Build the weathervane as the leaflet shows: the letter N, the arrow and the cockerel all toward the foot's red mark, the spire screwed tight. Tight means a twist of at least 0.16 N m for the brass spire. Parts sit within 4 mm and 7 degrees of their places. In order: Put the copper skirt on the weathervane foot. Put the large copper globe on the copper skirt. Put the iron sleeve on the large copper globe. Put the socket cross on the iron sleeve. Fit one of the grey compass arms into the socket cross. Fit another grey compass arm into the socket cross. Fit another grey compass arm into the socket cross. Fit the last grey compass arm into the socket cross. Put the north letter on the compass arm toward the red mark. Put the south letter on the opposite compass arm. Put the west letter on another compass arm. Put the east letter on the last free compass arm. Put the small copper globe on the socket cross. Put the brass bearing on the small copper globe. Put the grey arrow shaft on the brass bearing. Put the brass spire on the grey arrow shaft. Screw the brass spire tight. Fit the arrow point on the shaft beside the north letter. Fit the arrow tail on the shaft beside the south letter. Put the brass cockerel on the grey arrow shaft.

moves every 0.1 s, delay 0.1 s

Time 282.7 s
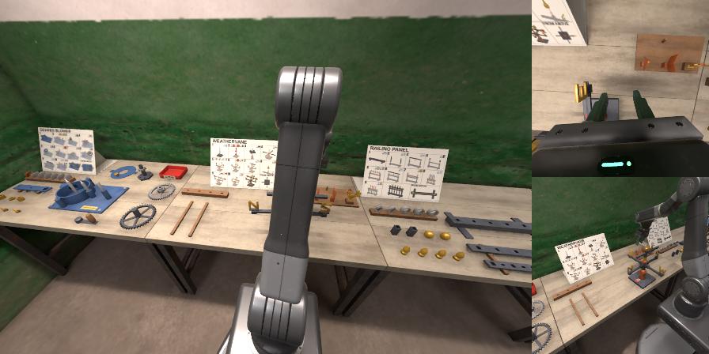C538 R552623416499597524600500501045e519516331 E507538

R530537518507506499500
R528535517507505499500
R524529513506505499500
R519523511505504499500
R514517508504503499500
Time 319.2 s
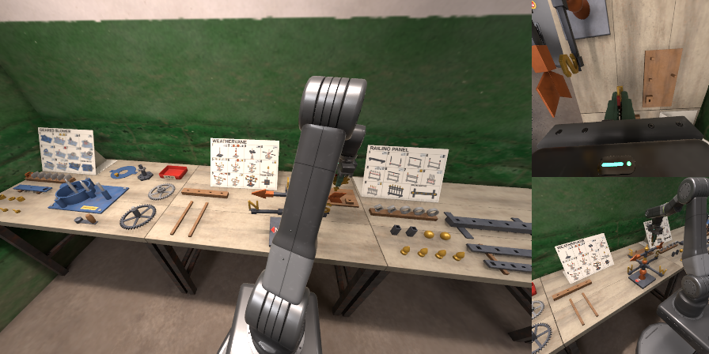C538 R578619398501600500509500600004e529518331 E507538

R462468474
R463472475500499500500
R465477476500499500500
R468486478
R473494481
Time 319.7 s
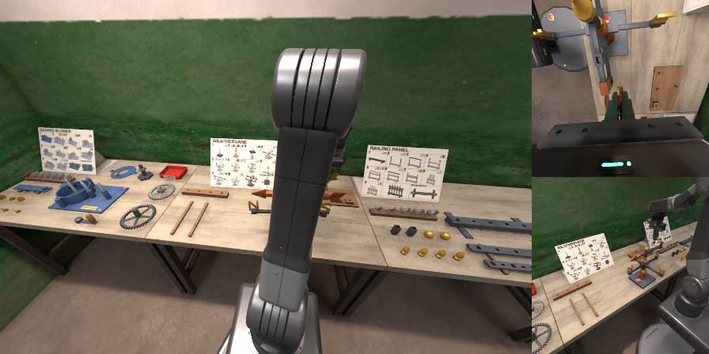C538 R558604385501600500507500600004e517509310 E507538

R480498485
R486499490
R492499495500499500500
R496499497
hold
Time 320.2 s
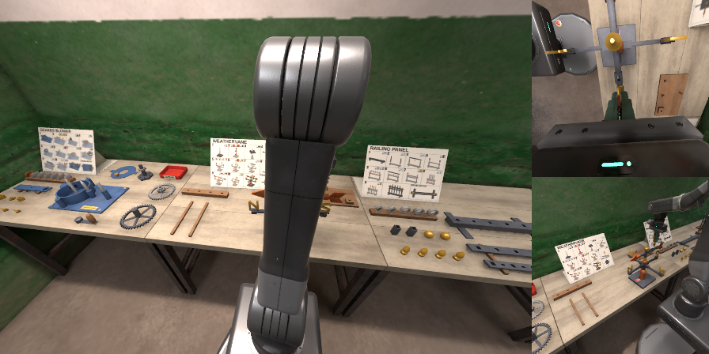C538 R548603378500600500507500600004e512507301 E507538

hold
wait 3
R501500500
hold
hold
hold
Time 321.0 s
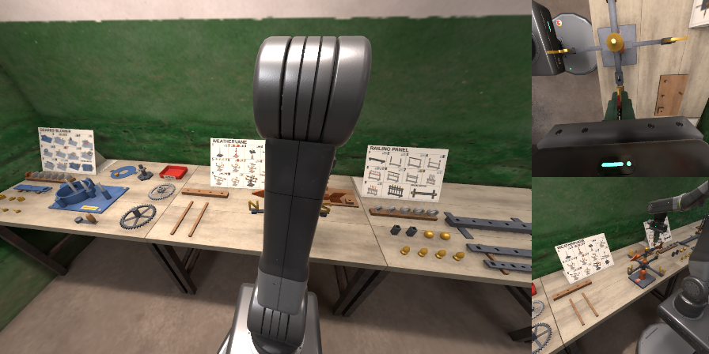C538 R548603378500600500506500600004e512507301 E507538

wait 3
R497499499
R493499499501500501500
R490500499
R489502499501500501500
R491502499
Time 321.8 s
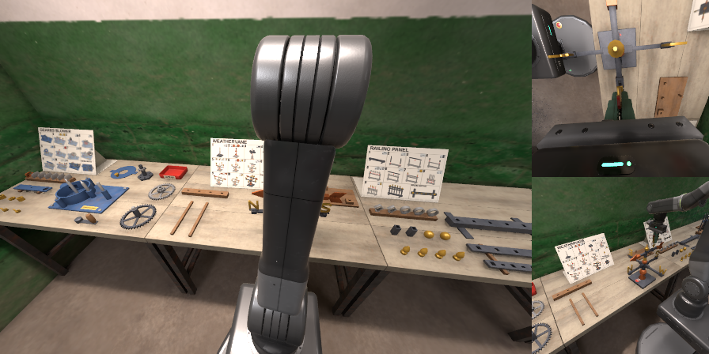C538 R546603377500600501506499600004e512506300 E507538

R495502499
hold
hold
R500499500
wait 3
R500501499
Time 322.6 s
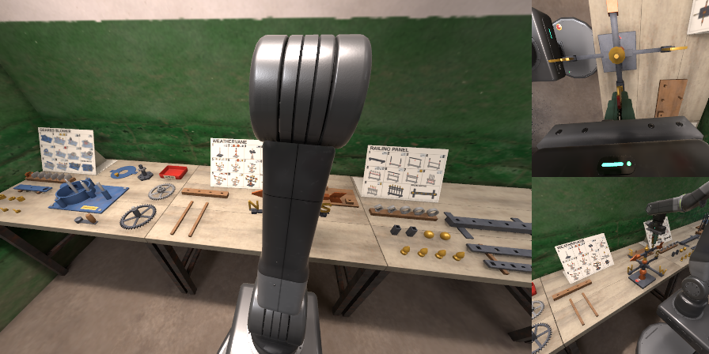C538 R543604377499600501506499600004e511506299 E507538

R500502499
R500503500
R499503500
R499504499
R500504499
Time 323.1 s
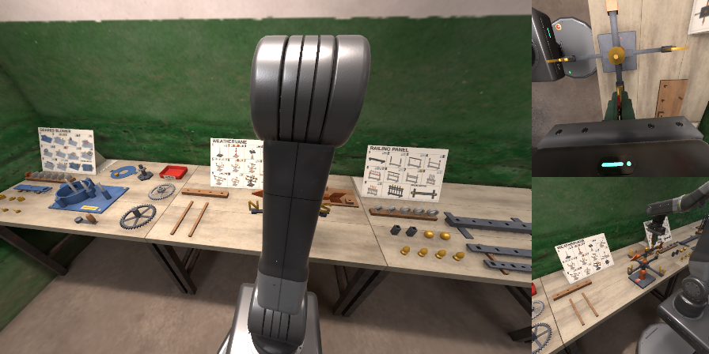C538 R543605378499600501506499600004e512506300 E507538

R499505499
R499505499
R499505499
R499504500
R499503500
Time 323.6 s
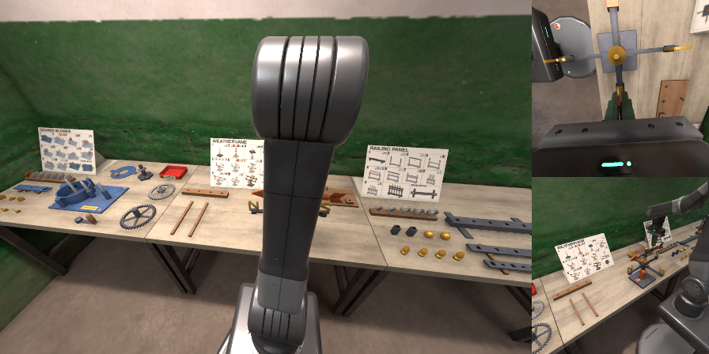C538 R543608377499600501506499600004e512507301 E507538

hold
hold
R499500499500500500520
hold
hold
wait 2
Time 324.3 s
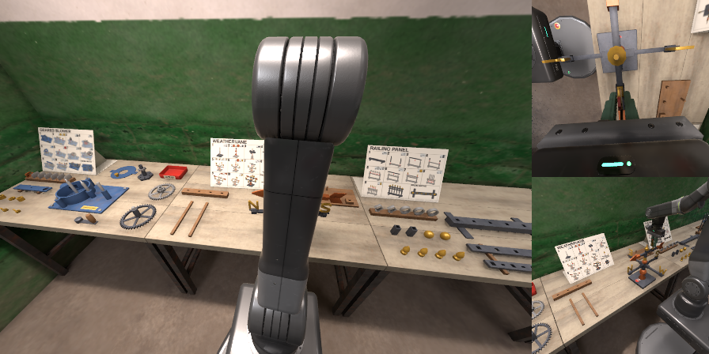C538 R543609377499600501506499600023e512507301 E507538

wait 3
R500496500
R500492500
R500484499
R500477499
R500472499
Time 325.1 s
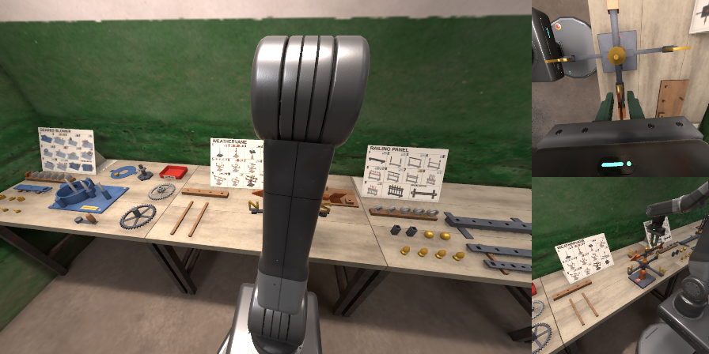C538 R543605377499600501506499600024e512506300 E507538

R500469499500500500536
R500467499
R500466499
R500469499
R500474499
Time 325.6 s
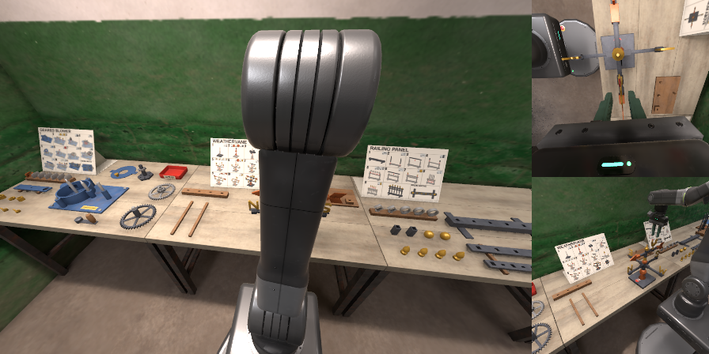C538 R543588377499600501506499600039e510506294 E507538

R500483500
R500492500
hold
hold
hold
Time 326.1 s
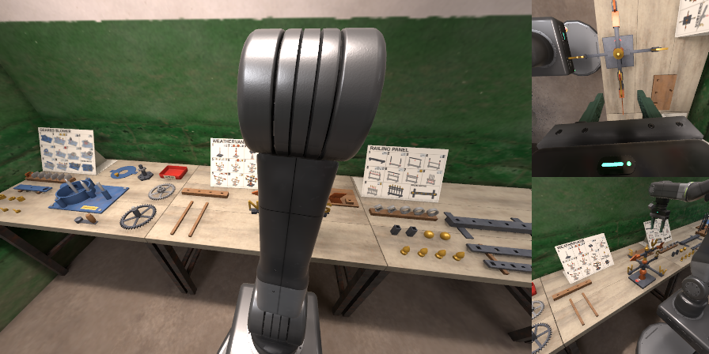C538 R543580377499600501506499600060e510506292 E507538

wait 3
R504502499500500500470
R509506499
R517512499
R524516499
R530521499
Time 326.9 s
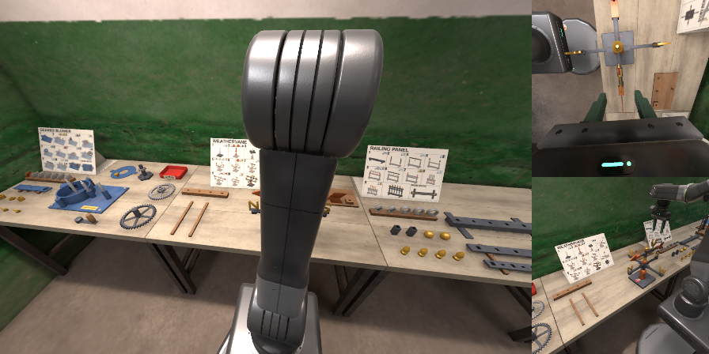C538 R549584377499600501506499600039e511506294 E507538

R534524498
R534525498
R530525498500500499500
R524526498
R518526499
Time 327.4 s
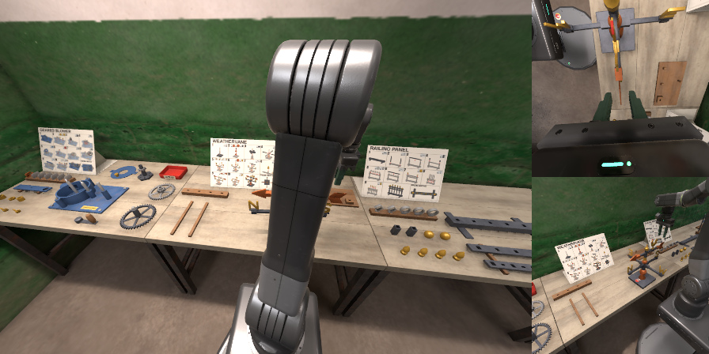C538 R566598376499600501506499600030e516507303 E507538

R512526499
R506526499
R502525499
R500524499
R499520499
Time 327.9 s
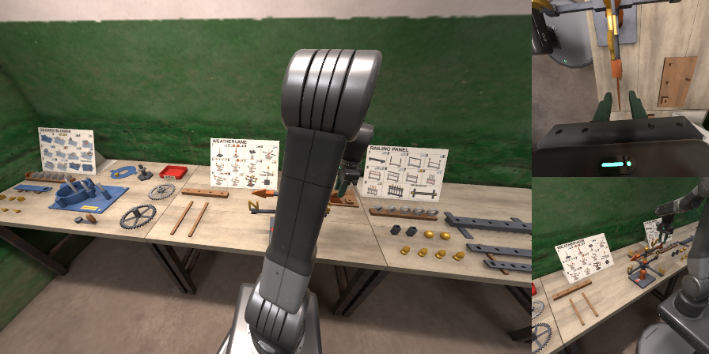C538 R571611376499600501506499600030e521509311 E507538

R499515499
R499508500
R499504500
hold
hold
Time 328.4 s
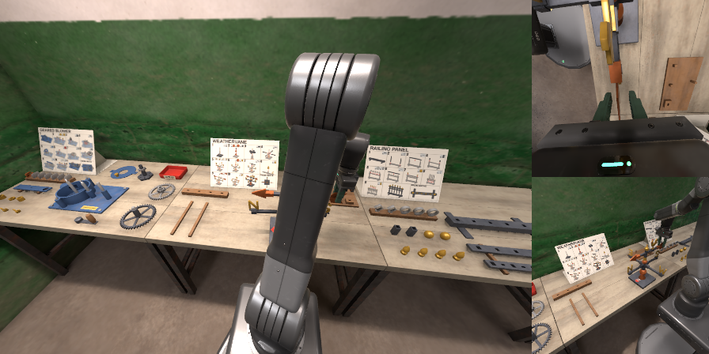C538 R571619376499600501506499600030e523510314 E507538

R500499499
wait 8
R499499499499500500484
hold
R499500499
hold
hold
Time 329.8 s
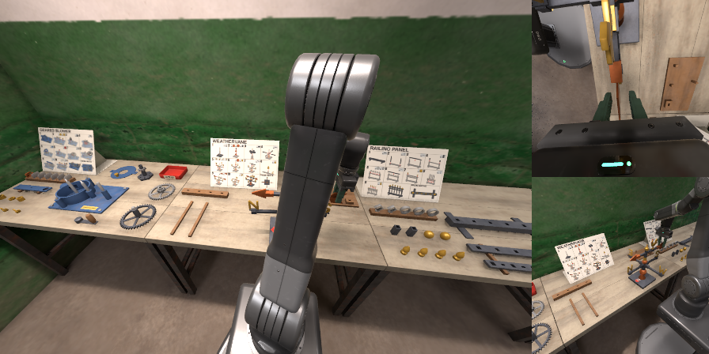C538 R571618376499600500506500600027e523510314 E507538

hold
R500499499501500500486
hold
hold
hold
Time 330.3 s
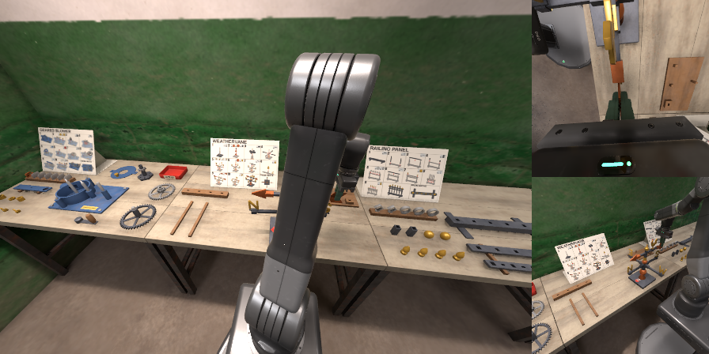C538 R571619376499600501506499600003e523510314 E507538

hold
hold
R500499500500500500523
hold
hold
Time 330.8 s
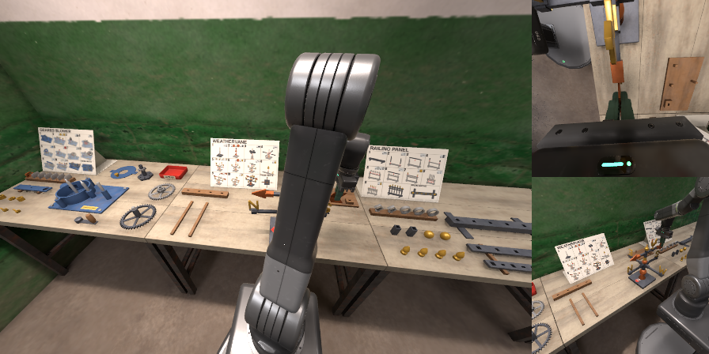C538 R571618376499600500506500600003e523510314 E507538

R499500499
hold
hold
R500498499500500500514
R500494499
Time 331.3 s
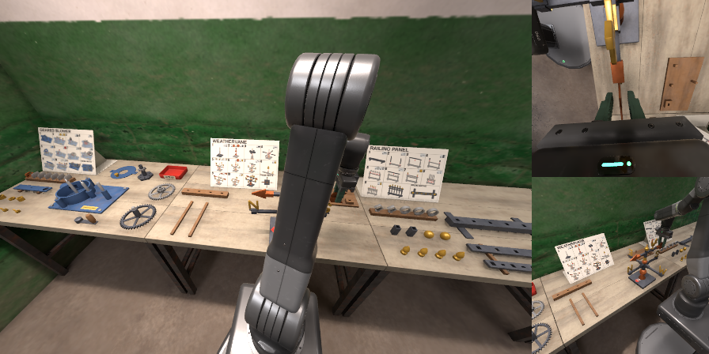C538 R571619376499600500506500600026e523510314 E507538

R499488500
R499479500
R498471499
R495465499
R490462500500500500520
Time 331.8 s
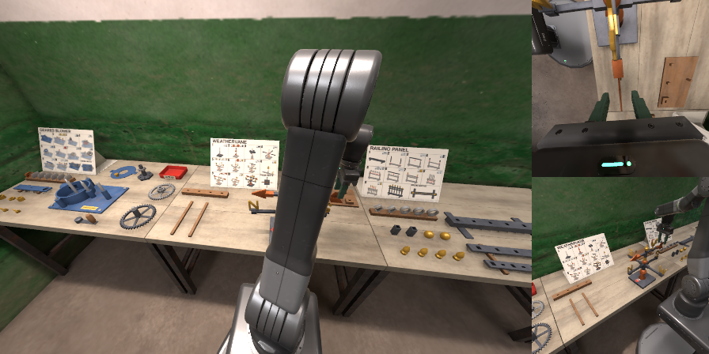C538 R571610376499600501506499600040e521509310 E507538

R483461500
R476461500
R472461501
R472465501
R476472500
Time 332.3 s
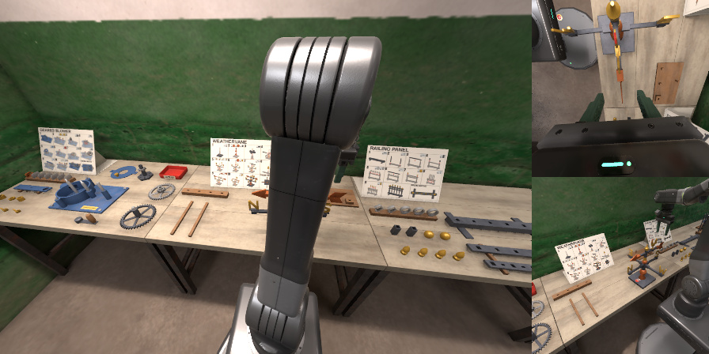C538 R561589377500600501506499600060e514506300 E507538

R483480500
R490489500
R495495500
hold
R500500500
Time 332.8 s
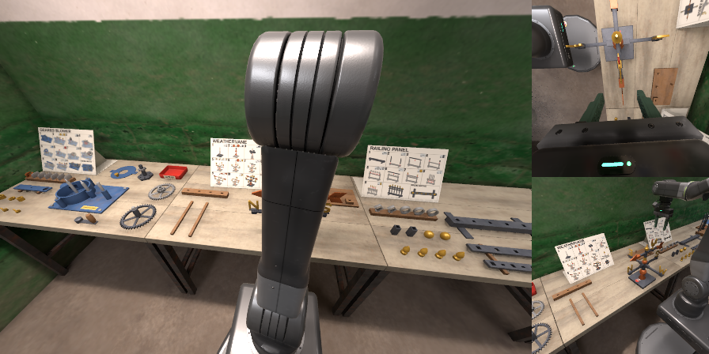C538 R553579377500600501506499600060e511506295 E507538

hold
hold
hold
hold
hold
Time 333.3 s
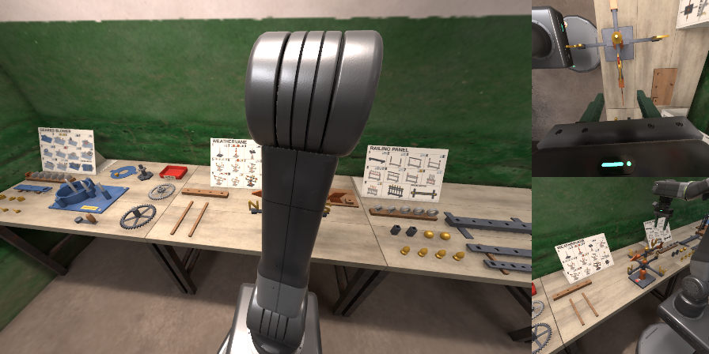C538 R553579377499600501506500600060e512506295 E507538

hold
hold
hold
hold
hold
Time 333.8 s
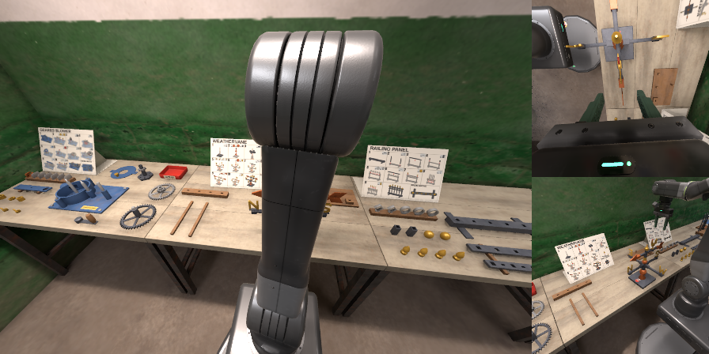C538 R553579377499600501506500600060e512506295 E507538

done
